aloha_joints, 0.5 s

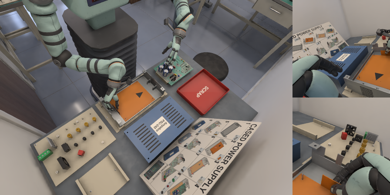R joints 5 11 -31 107 5 -122 166, 401 -220 28, 50 0 -87, 3 -100 1, 0, tips 13 33 104, 18 45 105, 4 45 105. L joints 15 50 -27 122 82 -56 31, 381 124 153, -12 -49 -86, -83 53 -19, 80, tips 13 7 104, 18 -84 106, 3 -86 105. Torso joints 323. Base. Camera 699 -352 731, -31 37 -88, 65 75 8
[0.266, 0.881, -0.469, 2.132, 1.427, -0.974, 0.546, 0.99, 0.013, 0.007, 0.104, 0.018, -0.084, 0.106, 0.003, -0.086, 0.105, 0.083, 0.195, -0.535, 1.876, 0.094, -2.134, 2.896, 0.00, 0.013, 0.033, 0.104, 0.018, 0.045, 0.105, 0.004, 0.045, 0.105, 0.323, 0.000, 0.000, 0.000]

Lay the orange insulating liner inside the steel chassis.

[0.266, 0.881, -0.469, 2.132, 1.426, -0.974, 0.546, 0.99, 0.013, 0.007, 0.105, 0.018, -0.086, 0.106, 0.003, -0.086, 0.105, 0.083, 0.195, -0.535, 1.875, 0.094, -2.133, 2.896, 0.15, 0.013, 0.027, 0.104, 0.018, 0.051, 0.105, 0.004, 0.052, 0.105, 0.323, 0.000, 0.000, 0.000]
